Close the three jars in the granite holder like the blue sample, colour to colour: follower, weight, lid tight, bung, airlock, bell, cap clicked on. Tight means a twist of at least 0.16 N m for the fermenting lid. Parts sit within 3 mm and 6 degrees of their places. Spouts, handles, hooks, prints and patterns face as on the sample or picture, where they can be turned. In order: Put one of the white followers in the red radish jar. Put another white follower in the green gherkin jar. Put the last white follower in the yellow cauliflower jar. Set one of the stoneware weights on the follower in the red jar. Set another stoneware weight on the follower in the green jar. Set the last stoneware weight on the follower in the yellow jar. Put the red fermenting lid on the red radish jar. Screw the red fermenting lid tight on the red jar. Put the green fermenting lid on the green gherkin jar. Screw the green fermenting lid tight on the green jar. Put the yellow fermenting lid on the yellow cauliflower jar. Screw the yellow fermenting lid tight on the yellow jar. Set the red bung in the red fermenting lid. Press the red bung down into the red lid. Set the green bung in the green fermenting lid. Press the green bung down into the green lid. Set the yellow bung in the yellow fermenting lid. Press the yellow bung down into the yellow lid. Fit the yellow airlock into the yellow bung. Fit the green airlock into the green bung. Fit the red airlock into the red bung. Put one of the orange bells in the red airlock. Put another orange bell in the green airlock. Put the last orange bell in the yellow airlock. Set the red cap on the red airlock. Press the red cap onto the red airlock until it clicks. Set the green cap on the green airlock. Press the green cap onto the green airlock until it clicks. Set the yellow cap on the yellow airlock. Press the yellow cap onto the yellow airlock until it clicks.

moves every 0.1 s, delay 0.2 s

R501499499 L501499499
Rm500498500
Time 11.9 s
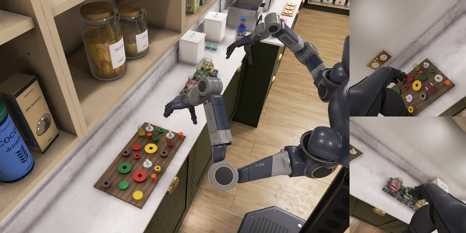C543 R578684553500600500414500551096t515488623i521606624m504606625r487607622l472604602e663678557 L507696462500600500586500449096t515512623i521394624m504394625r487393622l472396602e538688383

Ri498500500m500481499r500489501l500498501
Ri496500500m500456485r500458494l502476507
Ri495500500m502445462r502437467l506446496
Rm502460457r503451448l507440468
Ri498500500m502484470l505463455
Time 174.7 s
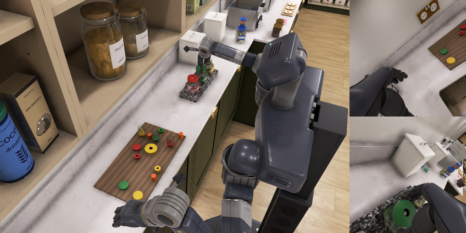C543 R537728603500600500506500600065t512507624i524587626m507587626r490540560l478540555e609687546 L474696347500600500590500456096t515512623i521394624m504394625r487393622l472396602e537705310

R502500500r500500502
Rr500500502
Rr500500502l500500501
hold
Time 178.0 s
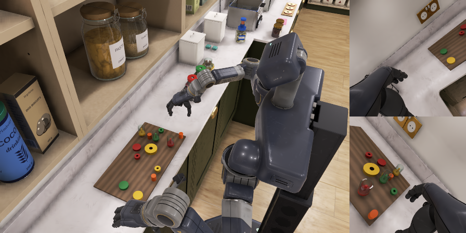C543 R502731500501600500400501508071t514504625i523590626m507590626r491540566l479539559e589693546 L474696347500600500590500456096t515512623i521394624m504394625r487393622l472396602e537705310

R469505467500482500500e461502491
R469506468500482500500e462501489
R468506468499482501500e463502486
R468505467499482501500e464502484
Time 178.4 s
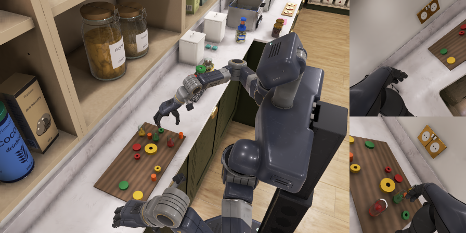C543 R487734486501600501402501480071t514504625i523590626m507590626r491540566l479539559e571693542 L474696347500600500590500456096t515512623i521394624m504394625r487393622l472396602e537705310

R471507469500483501500e466503482
R475514473500485501500e471507481
R481519480499489501500e480510484
R491518491499494501500
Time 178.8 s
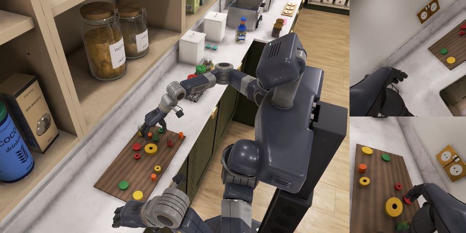C543 R472739471501600500412501453071t514504625i523590626m507590626r491540566l479539559e556694534 L473696347500600500590500456096t515512623i521394624m504394625r487393622l472396602e537705310

R499513498
R502506501
hold
hold
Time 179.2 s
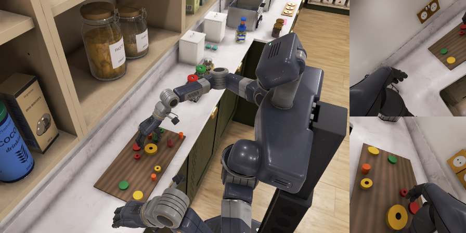C543 R471744469500600500413500450071t514504625i523590626m507590626r491540566l479539559e554698532 L474696347500600500590500456096t515512623i521394624m504394625r487393622l472396602e537705310

hold
R502504500
R502510501
R501517502
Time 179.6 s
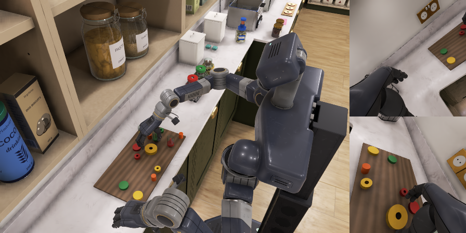C543 R471745469500600500413500450071t514504625i523590626m507590626r491540566l479539559e554698532 L474696347500600500590500456096t515512623i521394624m504394625r487393622l472396602e537705310

R501520501
R501517500
R501511501501500500500t501503500i500497500m500496500e499501499
R501505500t501504500i500496500m500495500
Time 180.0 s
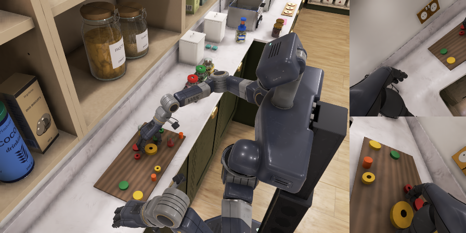C543 R471753469500600500413500450071t514504625i523590626m507590626r491540566l479539559e555703531 L474696347500600500590500456096t515512623i521394624m504394625r487393622l472396602e537705310

Rt500504500m500495500
Rt500504500i500496500m500495500
Rt500504500i500496500m500495500
Rt500504500i500496500m500495500
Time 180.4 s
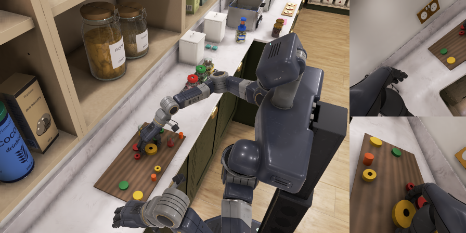C543 R470754469500600500413500450060t515509625i523585626m507583626r491540566l479539559e555702530 L474696347500600500590500456096t515512623i521394624m504394625r487393622l472396602e537705310

Rt500504500i500496500m500494500
Rt500499500i500495500m500499500
Ri500495500
Rt500501500i500500499m500498499
Rt500508500i500499500m500496499r499501499l500500499
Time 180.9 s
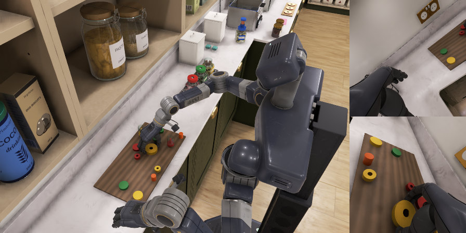C543 R470754469500600500413500450056t515509625i523580626m506580626r491540566l479539559e555702531 L474696347500600500590500456096t515512623i521394624m504394625r487393622l472396602e537705310

R502499501t501513500i500498500m500494499r500500497l500500497
R502493501t501513499i500495500m500494499r500500497
R501486501m500493499r500500497l501500497
R501474500i499494499m500492498r500500497
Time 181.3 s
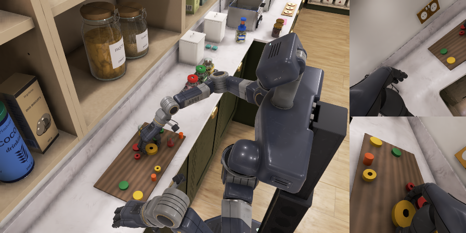C543 R471754469500600500413500450054t515511625i524580626m507580625r490540564l479539558e555702531 L474696347500600500590500456096t515512623i521394624m504394625r487393622l472396602e537705310

R502464500r500500497l501501498
R504459502500501500500t500512499r500500497l500500498e497479505
R508458505500502500500e500476507
R515461509500504500500m500494499r500501497l500500498e508479511
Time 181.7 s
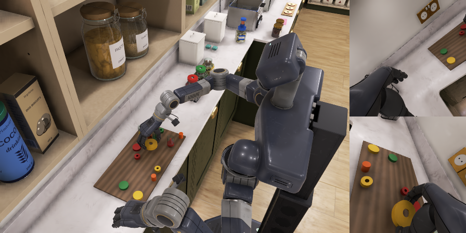C543 R471741470500600500413500451053t515511625i523579625m507579625r491540560l479540555e554695532 L474696347500600500590500456096t515512623i521394624m504394625r487393622l472396602e537705310

R523465513499507500500
R531473518499509500500
R535482521500510500500r499501499l500501499
R531490518500509499500
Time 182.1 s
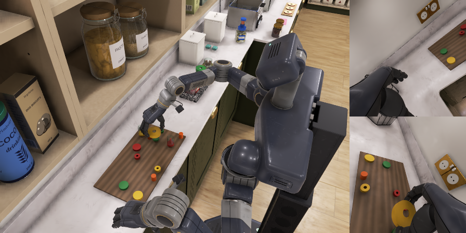C543 R478725474499600500409499458053t515511624i523579625m507579625r491541557l479540552e561688539 L474696347500600500590500456096t515512623i521394624m504394625r487393622l472396602e537705310

R525496515500508499500e524496511
R526498518500508500500i500495500r500502499l500501499e529497511
R531498524500510500500e536500511
R535498531500511499500e543502510
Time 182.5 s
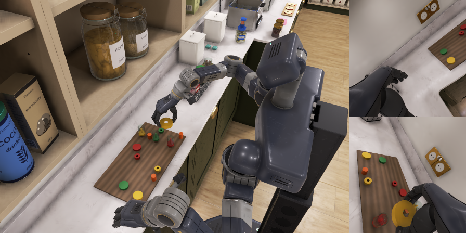C543 R491721482500600500404500471053t515511624i523579625m507579625r490541557l478541552e574686544 L474696347500600500590500456096t515512623i521394624m504394625r487393622l472396602e537705310

R536498537500511499500e548504507
R532498542500511500500e552506504
R527498545500510500500e550506500
R522498547500509499500e544504497
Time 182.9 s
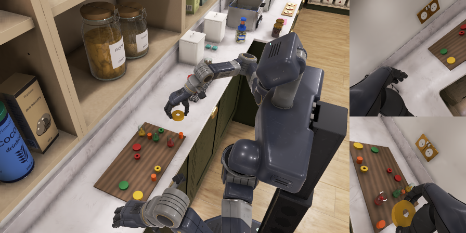C543 R506720497500600500401500488053t515511624i524579626m507579625r490543556l478542551e596688547 L474696347500600500590500456096t515512623i521394624m504394625r487393622l472396602e537705310

R519499549500508499500e537504494
R517499550501507500500e534504493
R517499550501507500500e528504492
R517498549500508500500e524503492
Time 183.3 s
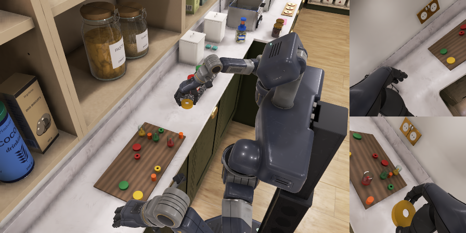C543 R515720518500600500400500501053t515511624i524579626m507579625r490543556l478542551e614691545 L474696347500600500590500456096t515512623i521394624m504394625r487393622l472396602e537705310

R517498549500508500500e520500493
R516498550501507500500e516501494
R516498550500507500500e512500495
R517499549500508500500
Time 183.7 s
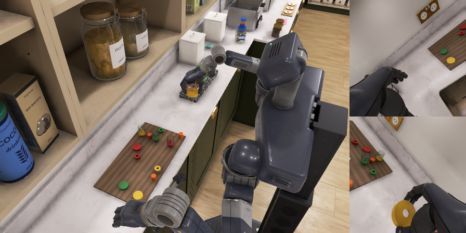C543 R523719541500600500401500513053t515511624i524579626m507579625r490543556l478542551e624692541 L474696347500600500590500456096t515512623i521394624m504394625r487393622l472396602e537705310

R517499549501508500500
R517498549501508500500e503498499
R516498549500508500500e500495501
R516498549500508500500e498495502
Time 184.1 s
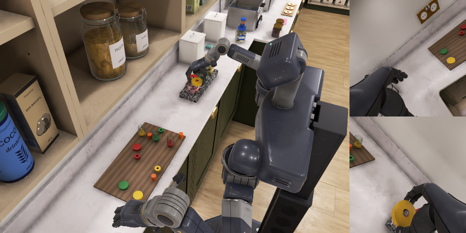C543 R531719566500600500403500526053t515511624i524579626m507579625r490543556l478542551e627692540 L474696347500600500590500456096t515512623i521394624m504394625r487393622l472396602e537705310

R516498549501507500500e496495503
R517498549501507500500e495495503
R517498549501508500500e491493505
R516498549501508500500e488492506
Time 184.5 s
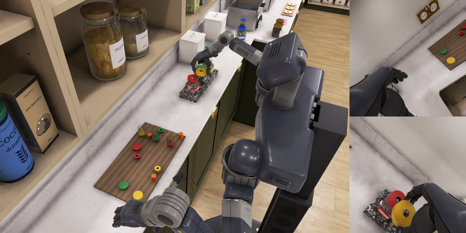C543 R538718588500600499407500537053t515511624i524579626m507579625r490543556l478542551e625690541 L474696347500600500590500456096t515512623i521394624m504394625r487393622l472396602e537705310

R516498548501508500500e485492507
R517498549500508500500e481492507
R516498549500507500500e476488508
R515500545501507500500
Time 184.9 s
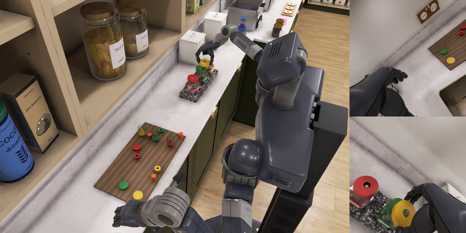C543 R544718608500600500412500547053t515511624i524579626m507579625r490543556l478542551e618686544 L474696347500600500590500456096t515512623i521394624m504394625r487393622l472396602e537705310

R513502538501506500500
R508506523501504500500t502512499
R504509509
R502507501
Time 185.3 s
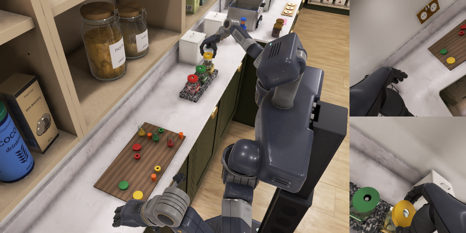C543 R550719626499600499416500555053t515511624i524579626m507579625r490543556l478542551e607682547 L474696347500600500590500456096t515512623i521394624m504394625r487393622l472396602e537705310

hold
R501499499
hold
hold
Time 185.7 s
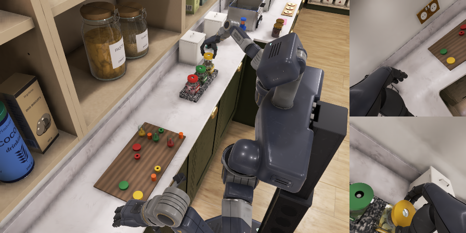C543 R550721627500600500417500556053t516511625i524580626m507579625r490543556l478542551e607683547 L474696347500600500590500456096t515512623i521394624m504394625r487393622l472396602e537705310

R500502499
R500505499t499512499
R500506499
R500506499
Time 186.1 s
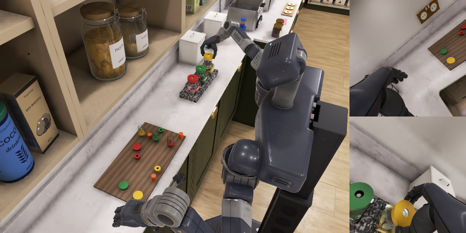C543 R550723627500600500417500556053t516511624i524580626m507579625r490543556l478542551e607684547 L474696347500600500590500456096t515512623i521394624m504394625r487393622l472396602e537705310

R500506499
R501506499
R501506499
R501505499
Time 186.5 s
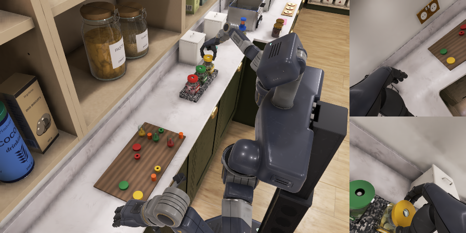C543 R550726627500600500417500556053t515511624i524580626m507579625r490543556l478542551e607685547 L474696347500600500590500456096t515512623i521394624m504394625r487393622l472396602e537705310

hold
hold
R501501500500512500500
R501501500500524500500e518499497
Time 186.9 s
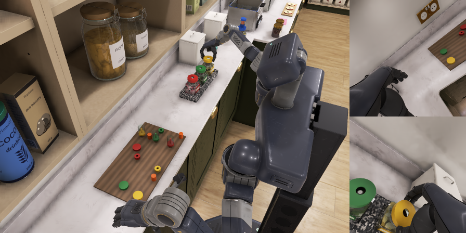C543 R550727627500600500418500558053t515511624i524579626m507579625r490543556l478542551e607686547 L474696347500600500590500456096t515512623i521394624m504394625r487393622l472396602e537705310

R502500500500532500500
R502501500500537500500e507504498
R502501499500541500500t502512499i499495499e496510500
R502500499500544500500
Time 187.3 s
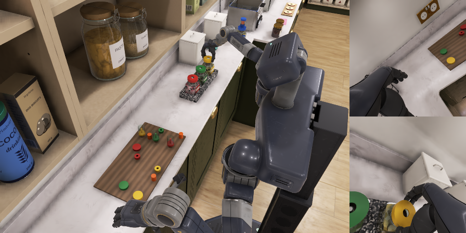C543 R550727627500600500450500587053t515511624i524579626m507579625r490543556l478542551e613686546 L474696347500600500590500456096t515512623i521394624m504394625r487393622l472396602e537705310

R501500499500546500500
R501500499500548500500
R501500499500544500500
R501500499500535500500
